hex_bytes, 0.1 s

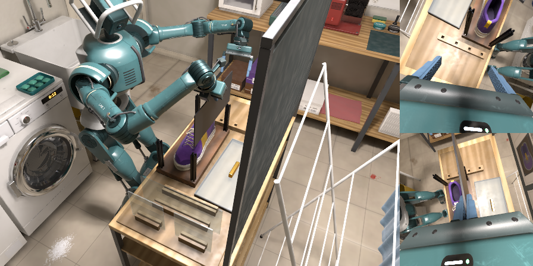R 70 684 915, 26 82 51, 89 0 -46, 4. L 180 778 1236, -15 86 -48, -96 -1 28, 110. Base. Camera 1028, 2 69 73, 100 -2 0

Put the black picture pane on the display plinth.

7EE7FF81F800800800FED80080080080080080000D800800800
